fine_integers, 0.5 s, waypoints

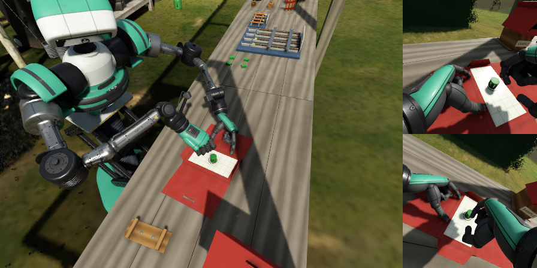R 551 2 871, 0 16 -99, 100 2 0, 12, tips 17 28 106, 18 66 107, 6 43 74, -9 40 66, -21 39 59. L 598 72 829, 2 -69 -73, -100 0 -2, 55, tips 25 1 124, 21 -94 126, 6 -44 67, -9 -41 59, -21 -40 54. Base. Camera 840 -454 1537, -36 57 -74, 86 51 -3
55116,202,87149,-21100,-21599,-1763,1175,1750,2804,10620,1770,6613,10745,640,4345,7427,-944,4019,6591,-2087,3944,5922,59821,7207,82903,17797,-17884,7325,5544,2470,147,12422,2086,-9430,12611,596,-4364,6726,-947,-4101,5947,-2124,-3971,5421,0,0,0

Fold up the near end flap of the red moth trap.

48118,1855,82812,-21386,-21886,-2580,1171,1766,2756,10619,1774,6591,10736,634,4349,7369,-947,4020,6602,-2141,3969,5924,59473,7161,81241,18081,-17821,7013,3880,1583,-698,12511,1569,-8737,12649,594,-4365,6716,-956,-4119,5927,-2097,-3967,5415,7,-12,-2
